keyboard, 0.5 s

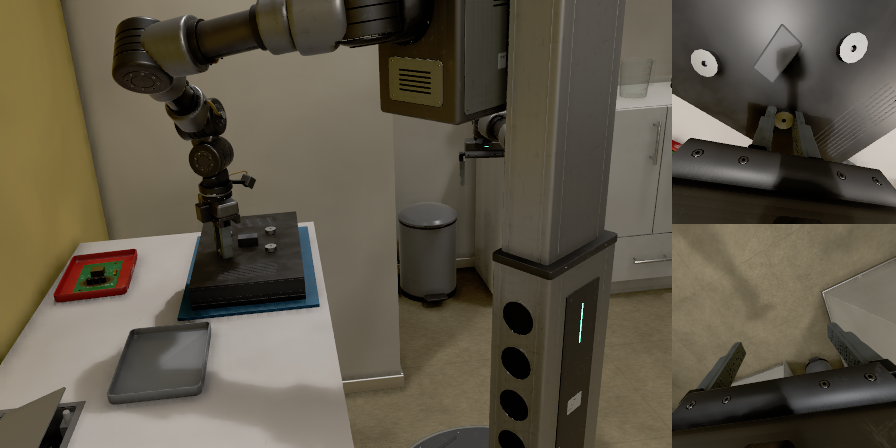R 385 620 1816, 0 100 0, -99 0 12, 110. L -275 570 1310, 0 100 0, 53 0 -85, 23. Base. Camera 645, -2 37 93, 100 6 0

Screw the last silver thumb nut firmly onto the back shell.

L> a1 q52 z15
